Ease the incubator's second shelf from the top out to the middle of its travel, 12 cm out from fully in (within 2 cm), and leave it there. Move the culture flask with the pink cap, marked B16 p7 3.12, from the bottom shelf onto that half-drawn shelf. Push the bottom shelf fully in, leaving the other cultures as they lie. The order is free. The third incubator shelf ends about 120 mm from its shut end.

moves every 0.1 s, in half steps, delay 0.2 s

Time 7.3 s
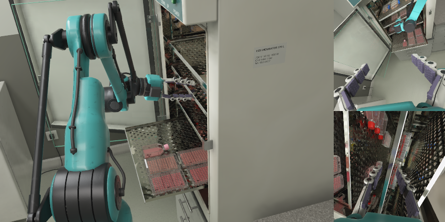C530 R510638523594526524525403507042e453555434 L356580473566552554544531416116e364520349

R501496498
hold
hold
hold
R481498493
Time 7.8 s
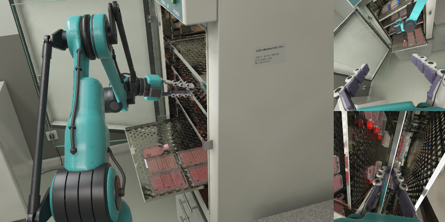C530 R510637523594524524524403506016e453555434 L356580473566552554544531416116e364520349

R460498488
R438498482
R423498477
R417498477
R415498476
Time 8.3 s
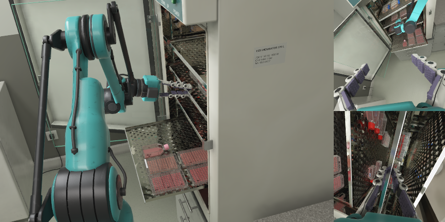C530 R504637522594524524523403506016e449555433 L356580473566552554544531416116e364520349

R417498477
R417498477
R423498477
R431498480
R445498482
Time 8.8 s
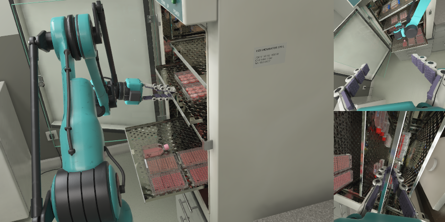C530 R490637518594524524523403506016e442554432 L356580473566552554544531416116e364520349

R458498487
R474498491
hold
R491498495
hold
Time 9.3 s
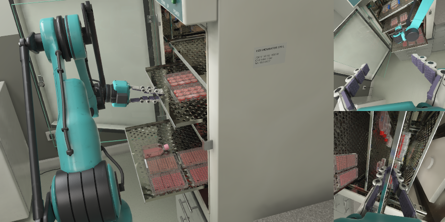C530 R481637516594524524523403506016e438554431 L356580473566552554544531416116e364520349

hold
R493498495498500506530
hold
hold
hold
hold
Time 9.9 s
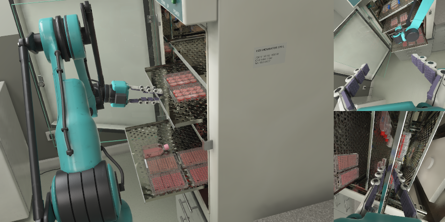C530 R480638516594525524524403506044e438554431 L355580473566552554544531416116e364520349

hold
R493494495503502503500
R474490491510508508500
R454488486516514514505
R441490481520522520500
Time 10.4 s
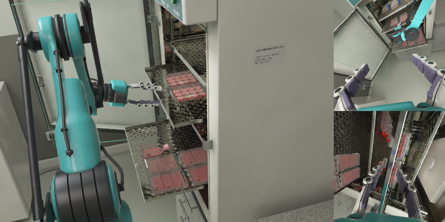C530 R479637515594527523527404505046e438553430 L356580473566552554544531416116e364520349

R443500482525526524508
R453514488527528526500
R470530494529530527500
R484540498529530527500
R491548501529530527504
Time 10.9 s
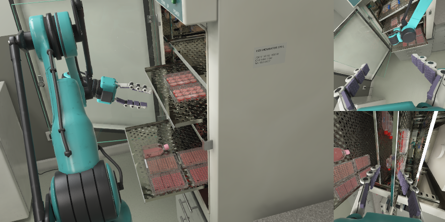C530 R469639513591539513541410484054e435552428 L355580473566552554544531416116e364520349

R495550502529530527500
R497550501529530527500
R497550501529528527500
R495548502529528527503
R495548502528528529500
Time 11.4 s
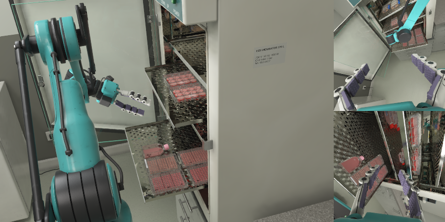C530 R467650514583555503550426455061e436556431 L355580473566552554544531416116e364520349

R495548502528530529500
R497548503528530529500
R495548502529530527504
R495548502530528528500
R495548502530528528500
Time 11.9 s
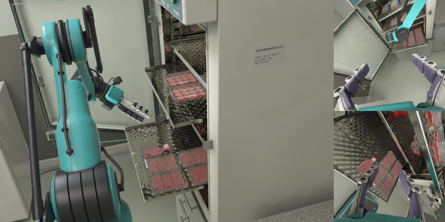C530 R466659514573569499551445434065e439557433 L355580473566552554544531416116e364520349

R495548502530528528500
R494548504528528529503
R496548505528530529500
R496548505528530529500
R495548502529530527500
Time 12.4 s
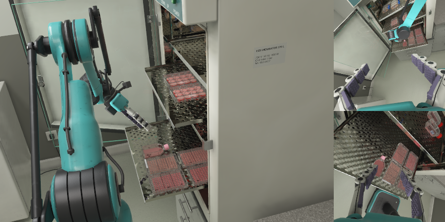C530 R465670516558581501544470416068e442558434 L355580473566552554544531416116e364520349

R495548502529528527504
R494546504527526526500
R495540502524522523500
R497530503517518517500
R497520501513512511500
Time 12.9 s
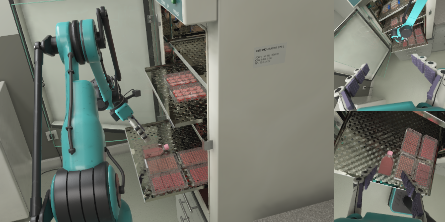C530 R464680517543590508530493405072e446558435 L356580473566552554544531416116e364520349

hold
R501502498503502503500
R501498498
hold
hold
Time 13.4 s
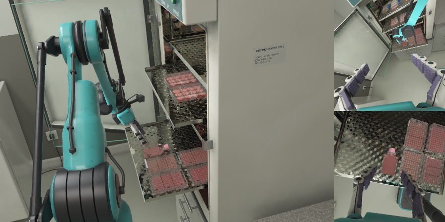C530 R464683517539591510525500403072e447559436 L356580473566552554544531416116e364520349

hold
hold
R499494496
hold
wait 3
R510522501500500500490
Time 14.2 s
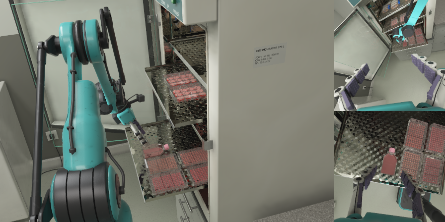C530 R464683517539591510525500403072e447558436 L356580473566552554544531416116e364520349

R518546504
R525562507
R528564506
R526558505
R522550504
R515532501
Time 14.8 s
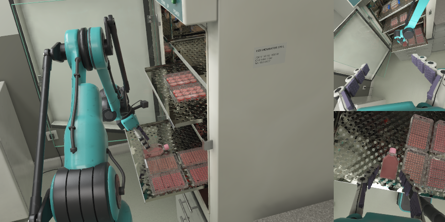C530 R468693518539591510525500403062e449567441 L356580473566552554544531416116e364520349

R509516499
hold
hold
hold
R499496497500500500486
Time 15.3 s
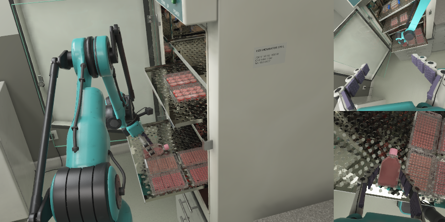C530 R470698519539591510525500403062e450570443 L356580473566552554544531416116e364520349

hold
hold
hold
hold
hold
hold
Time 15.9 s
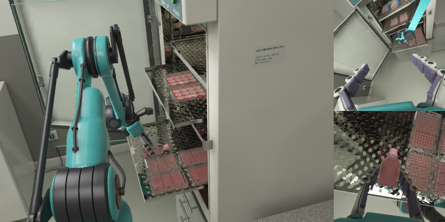C530 R470698519539591510525500403053e450570443 L356580473566552554544531416116e364520349

hold
R495468496
R490436492
R480404478
R474384459
R470376441
R470372428
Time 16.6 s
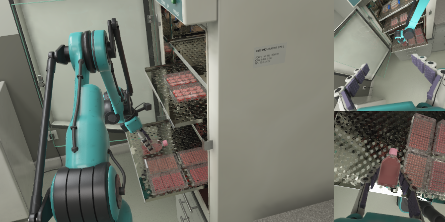C530 R468689517539592510525500403053e449560437 L356580473566552554544531416116e364520349

R475372421
R480370419
R488370419
R496368422
R504368423
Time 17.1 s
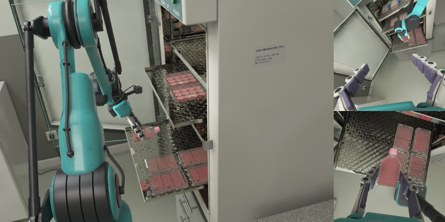C530 R463661502539592510525500403053e448539418 L356580473566552554544531416116e364520349

R512366424
R519366424
R526368427
R543378433
R564394440
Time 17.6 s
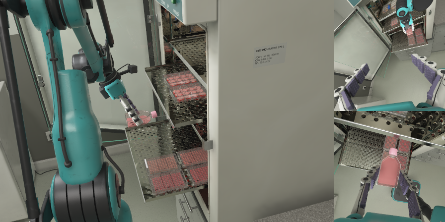C530 R464637488539592510525500403053e451524392 L356580473566552554544531416116e364520349

R593430459
R616466478
R630492493501502498500
R631506502
R618508502
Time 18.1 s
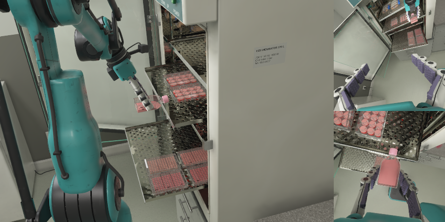C530 R480622479538592510526500403053e456521378 L355580473566552554544531416116e364520349

R597508501
R564504499
hold
hold
hold
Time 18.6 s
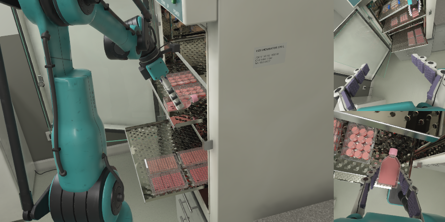C530 R500624480539592510525500403053e458521381 L356580473566552554544531416116e364520349

R501496498
hold
R507502498
R516516502
R520526503
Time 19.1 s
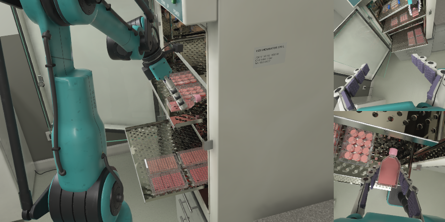C530 R501624480539591510525500403053e459521381 L356580473566552554544531416116e364520349

R516532502
R511526500
hold
R501504496500500500518
hold
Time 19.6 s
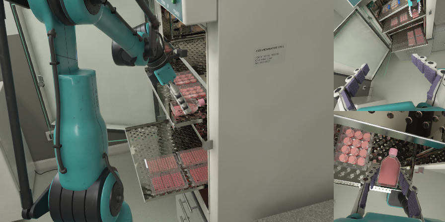C530 R504630481539591510525500403053e460522385 L356580473566552554544531416116e364520349

hold
hold
hold
hold
R499496497
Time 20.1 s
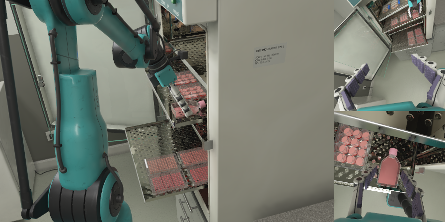C530 R504630481539591510525500403071e460522385 L356580473566552554544531416116e364520349

hold
hold
R477480492
R452466487
R418458479
R392464476500500500496
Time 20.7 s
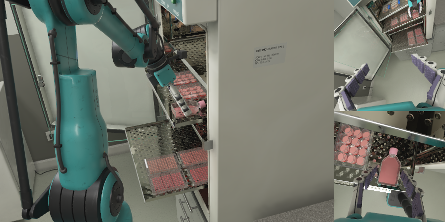C530 R501628481539591510525500403071e459522383 L356580473566552554544531416116e364520349

R375482475
R367506480500500500490
R369532492
R377556507499500502492
R396580525
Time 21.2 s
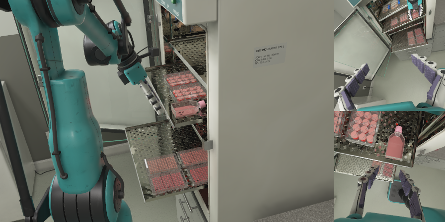C530 R475627477540591510525500403058e455521378 L355580473566552554544531416116e364520349

R414598539499500504492
R429608551
R439614557501500504492
R443616558
R447616560501500504492
